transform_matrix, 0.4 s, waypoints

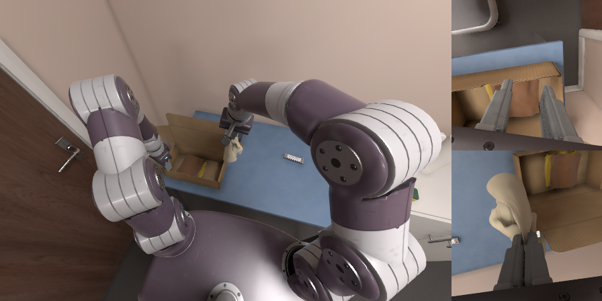R 402 93 1200, 23 17 -96, -4 99 16, 6. L 316 375 1002, 1 0 -100, 34 94 0, 37. Base. Camera 11 18 1676, 55 14 -82, 24 -97 0
right matrix: -0.972 -0.036 0.234 0.402 0.004 0.986 0.169 0.093 -0.237 0.165 -0.958 1.200; gripper: 0.006
left matrix: -0.940 0.342 0.007 0.316 0.342 0.940 0.003 0.375 -0.005 0.005 -1.000 1.002; gripper: 0.037
base: 0.000 0.000 0.000

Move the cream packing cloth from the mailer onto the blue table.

right matrix: -0.972 -0.037 0.234 0.403 0.003 0.986 0.168 0.092 -0.236 0.164 -0.958 1.200; gripper: 0.001
left matrix: -0.940 0.342 0.006 0.316 0.342 0.940 0.003 0.375 -0.005 0.005 -1.000 1.002
base: 0.017 -0.094 0.000
